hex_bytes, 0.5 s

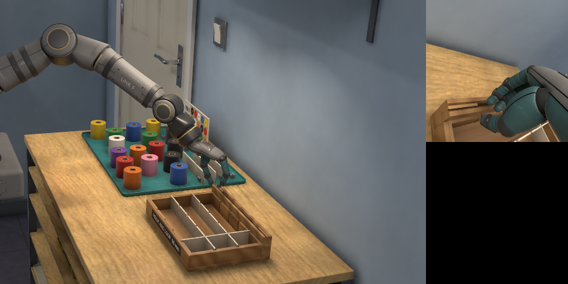R 55 712 1626, 15 99 0, 89 -14 -43, 14, tips 12 26 104, 18 52 105, 3 53 105. Base. Camera 803, 2 35 94, 100 -7 0

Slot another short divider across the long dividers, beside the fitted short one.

CF26227F988880F3B3D39800800800800800800800800800800800800
